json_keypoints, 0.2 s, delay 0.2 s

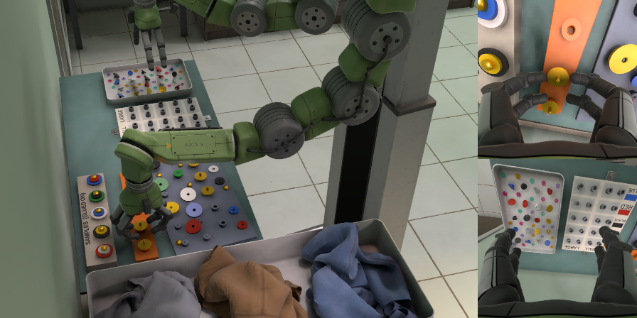R 395 -418 164, 0 0 -100, 0 100 0, 126, tips 18 -74 147, 18 74 147, -18 74 147, -18 -74 147. L 584 110 20, 3 -3 -100, -100 -7 -3, 32, tips 18 24 130, 18 -23 131, -18 -22 130, -18 22 130. Base. Camera 803 1208 1174, -30 -70 -65, -92 38 0
{"right": {"points": [395.0, -418.5, 283.9, 394.8, -491.5, 163.8, 394.8, -345.4, 164.0], "thumb": [18.4, -73.9, 146.7], "index": [18.4, 73.7, 146.7], "middle": [-18.4, 73.7, 146.7], "ring": [-18.4, -73.7, 146.7]}, "left": {"points": [579.9, 113.2, 139.5, 558.4, 108.2, 18.8, 609.8, 111.9, 20.4], "thumb": [18.4, 24.1, 130.3], "index": [18.4, -23.4, 130.9], "middle": [-18.4, -21.8, 129.6], "ring": [-18.4, 21.5, 129.7]}, "base": [0.0, 0.0, 0.000]}

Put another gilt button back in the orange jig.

{"right": {"points": [395.1, -418.6, 283.8, 395.0, -491.5, 163.7, 395.0, -345.4, 163.9], "ring": [-18.4, -73.6, 146.7]}, "left": {"points": [577.5, 112.7, 160.0, 555.5, 107.6, 39.3, 607.7, 111.7, 41.0], "thumb": [18.4, 24.7, 130.3], "index": [18.4, -24.4, 129.9], "middle": [-18.4, -24.6, 130.0], "ring": [-18.4, 24.9, 130.2]}, "base": [0.1, 0.0, 0.000]}
